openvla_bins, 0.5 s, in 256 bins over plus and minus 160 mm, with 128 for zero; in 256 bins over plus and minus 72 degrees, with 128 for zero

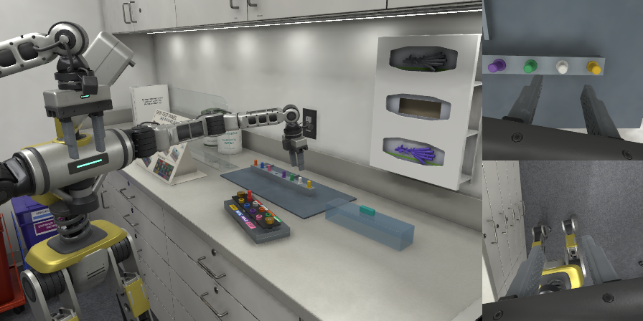R -306 -23 770, 4 95 31, -63 26 -73, 47. L 220 19 1509, 17 92 35, 38 27 -89, 46. Base. Camera 610, -4 -95 -31

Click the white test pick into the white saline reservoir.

128 128 128 128 128 128 108 131 141 134 128 128 128 108 128 128 128
